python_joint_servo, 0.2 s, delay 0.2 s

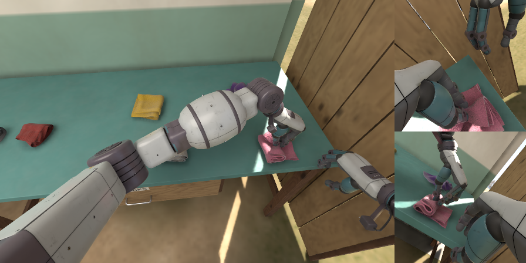R joints -24 32 33 137 40 -43 6, 420 -452 878, 34 0 -94, 94 1 34, 35, tips 21 30 153, 30 86 154, 6 86 154. L joints 73 -2 -70 82 60 -65 -19, 572 -364 855, -1 -2 -100, 0 100 -2, 1, tips 21 -41 155, 30 -62 155, 7 -64 154. Torso joints 491. Base. Head -6 52. Camera 184 -8 1450, 62 -6 -78, -10 -99 0
right.servo_j([-0.415, 0.556, 0.572, 2.394, 0.695, -0.744, 0.101])
right.gripper.move(0.035)
right.move_thumb(0.021, 0.030, 0.153)
right.move_index(0.030, 0.086, 0.154)
right.move_middle(0.006, 0.086, 0.154)
left.servo_j([1.272, -0.027, -1.216, 1.438, 1.049, -1.142, -0.335])
left.gripper.move(0.001)
left.move_thumb(0.021, -0.041, 0.155)
left.move_index(0.030, -0.062, 0.155)
left.move_middle(0.007, -0.064, 0.154)
torso.move(0.491)
base.move(0.000, 0.000, 0.000)
head.move(-0.101, 0.901)

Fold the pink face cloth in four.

right.servo_j([-0.415, 0.556, 0.571, 2.392, 0.694, -0.744, 0.100])
left.servo_j([1.285, -0.022, -1.245, 1.426, 1.068, -1.107, -0.333])
left.gripper.move(0.000)
left.move_thumb(0.023, -0.066, 0.147)
left.move_index(0.029, -0.048, 0.149)
left.move_middle(0.007, -0.058, 0.151)
head.move(-0.100, 0.900)
